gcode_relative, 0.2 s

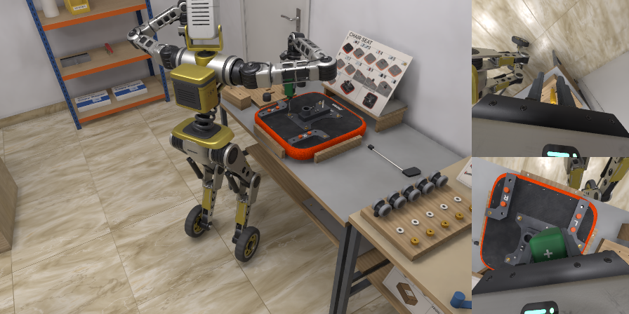R 298 -271 244, -34 -2 -94, -5 100 0, 42. L 317 332 331, 0 0 -100, 98 18 0, 26. Base. Camera -1185 -997 1127, 63 46 -62, 54 -84 -7

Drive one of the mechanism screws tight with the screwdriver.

T1 G91 G1 X-3.0 Y-6.2 Z15.0 A0.0 B0.1 C-2.3 S31.8
